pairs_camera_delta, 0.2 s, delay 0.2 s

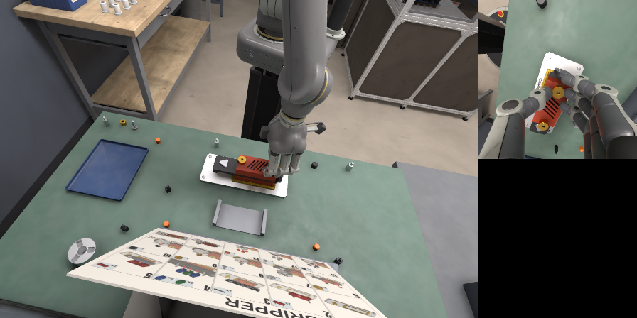R 106 12 678, -9 59 80, 13 81 -58, 21, tips 0 -21 176, 30 15 177, 0 23 179, -30 16 177. Base. Camera 641, 9 -59 -80

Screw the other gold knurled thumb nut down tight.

position x=+2 y=+1 z=+0 rotation rx=-4.3 ry=+28.9 rz=+39.4 grip=-15 thumb thumb_x=+0 thumb_y=+1 thumb_z=-1 index index_x=+0 index_y=+2 index_z=+0 middle middle_x=+0 middle_y=-6 middle_z=-2 ring ring_x=+0 ring_y=+2 ring_z=+0 | base forward=+0 left=+0 turn_left=+0.0
